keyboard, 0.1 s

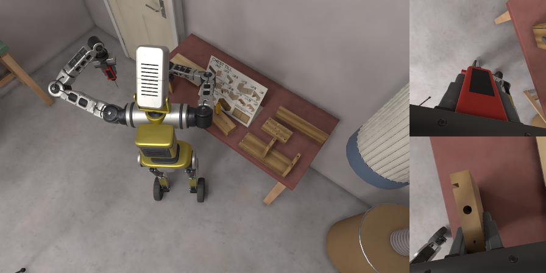R -289 1499 1134, -24 95 20, 62 0 78, 18. L -543 1187 968, 1 100 -1, 98 0 19, 42. Base. Camera 1580, -2 90 43, 100 2 0

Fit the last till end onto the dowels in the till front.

R> r6 x18 L> x10
